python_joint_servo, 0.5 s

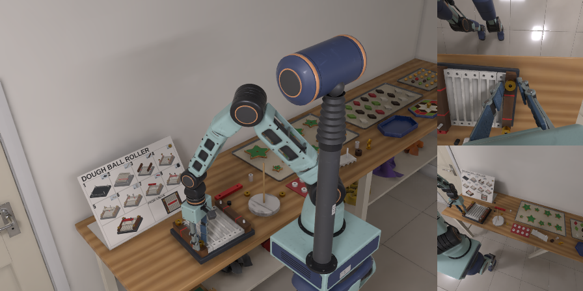R joints -53 32 -18 121 20 29 4, 356 253 82, 0 1 -100, -27 96 1, 37. Torso joints 449. Base. Camera -659 923 1210, 68 -52 -52, -64 -77 -6
arm.servo_j([-0.924, 0.566, -0.313, 2.104, 0.354, 0.514, 0.072])
arm.gripper.move(0.037)
torso.move(0.449)
base.move(0.000, 0.000, 0.000)

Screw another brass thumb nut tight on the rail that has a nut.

arm.servo_j([-0.706, 0.541, -0.052, 2.108, 0.055, 0.482, -0.803])
